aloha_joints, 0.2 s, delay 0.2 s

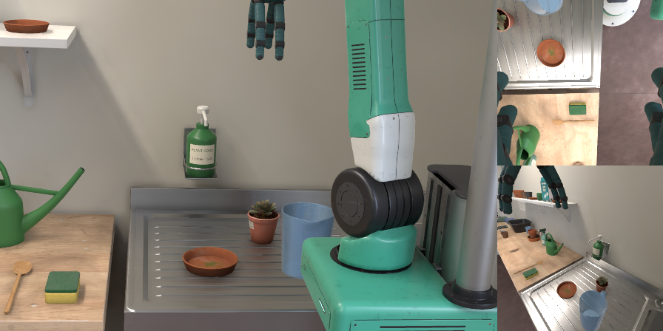R joints 64 4 80 0 96 -154, 217 -327 524, 0 0 -100, 0 100 0, 126, tips 18 -74 147, 18 74 147, -18 74 147, -18 -74 147. Torso joints 930. Camera 450 1277 752, -13 -95 -28, -99 12 5
[1.122, 0.077, 1.397, 0.000, 1.667, -2.693, 1.00, 0.018, -0.074, 0.147, 0.018, 0.074, 0.147, -0.018, 0.074, 0.147, -0.018, -0.074, 0.147, 0.930]

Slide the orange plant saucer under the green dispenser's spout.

[1.102, 0.086, 1.434, -0.009, 1.624, -2.646, 0.85, 0.018, -0.062, 0.147, 0.018, 0.062, 0.147, -0.018, 0.062, 0.147, -0.018, -0.062, 0.147, 0.930]
